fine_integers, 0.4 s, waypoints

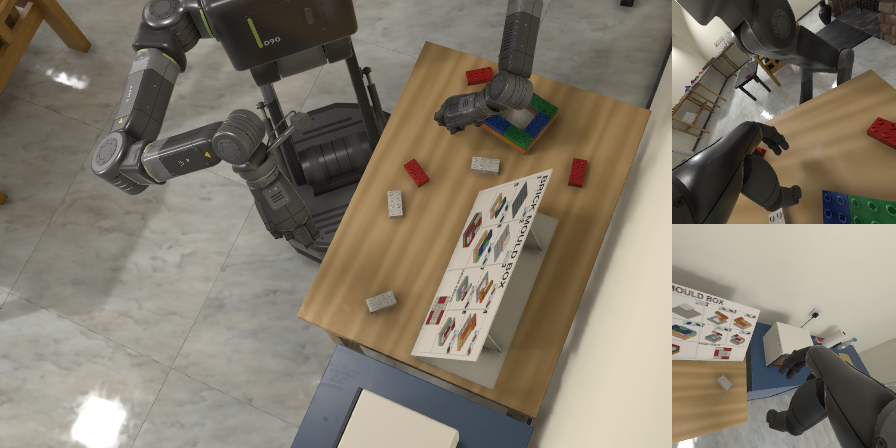R 510 -81 447, 0 0 -100, 97 26 0, 54, tips 15 12 124, 23 81 125, 6 81 125, -10 40 66, -22 39 59. L 244 316 77, -1 1 -100, 43 90 1, 54, tips 15 -12 124, 23 -81 125, 6 -81 125, -10 -40 65, -21 -39 59. Base. Camera 1061 42 1801, -36 -4 -93, 27 95 -15
51045,-8093,44703,19127,24889,-59,5436,1485,1197,12429,2348,8133,12509,582,8133,12530,-983,4019,6601,-2163,3935,5937,24387,31587,7705,-6922,-30553,-137,5384,1479,-1225,12424,2331,-8126,12516,602,-8091,12500,-989,-4021,6519,-2141,-3937,5879,0,0,0

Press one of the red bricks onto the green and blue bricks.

51011,-8054,44722,19138,24920,41,5412,1529,1180,12419,2354,8150,12510,606,8101,12503,-987,4021,6583,-2168,3952,5931,28912,20530,7287,2007,-31311,-27,5396,1484,-1178,12421,2330,-8141,12517,604,-8087,12496,-992,-4029,6522,-2139,-3941,5862,-5,23,-2
